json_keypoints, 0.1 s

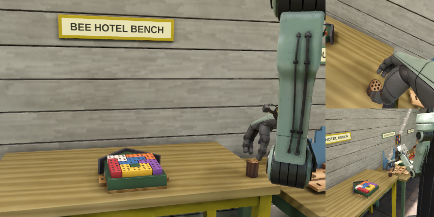R 72 -477 93, 22 9 -97, 35 -94 0, 57, tips 19 18 149, 31 94 150, 8 94 150, -13 48 80. Base. Camera 283 715 460, 11 -98 -18, -99 -11 2
{"arm": {"points": [45.4, -487.3, 209.3, 58.4, -440.5, 93.0, 85.7, -512.7, 92.6], "thumb": [19.5, 17.8, 148.8], "index": [30.8, 94.1, 150.0], "middle": [8.4, 94.0, 150.0], "ring": [-13.3, 48.2, 80.2]}, "base": [0.0, 0.0, 0.000]}

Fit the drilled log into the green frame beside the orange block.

{"arm": {"points": [45.5, -487.4, 198.2, 59.0, -442.5, 81.9, 85.0, -511.0, 81.5], "thumb": [19.5, 20.8, 148.8], "index": [30.8, 90.1, 150.0], "middle": [8.4, 90.0, 150.0], "ring": [-13.3, 48.2, 80.6]}}
